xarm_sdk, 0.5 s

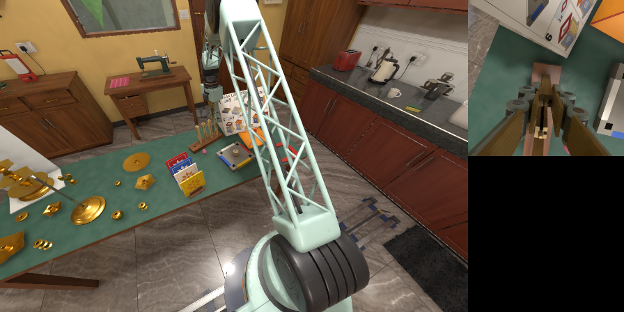R 955 -92 930, 0 0 -100, -95 -32 0, 17. Camera 52 177 1585, 60 -28 -75, -42 -91 0
arm.set_servo_cartesian([955.0, -92.3, 929.5, -179.9, -0.3, -71.6])
arm.set_gripper_position(83)

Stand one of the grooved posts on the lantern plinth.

arm.set_servo_cartesian([937.8, -101.5, 978.1, -179.9, -0.2, -71.9])
arm.set_gripper_position(1)
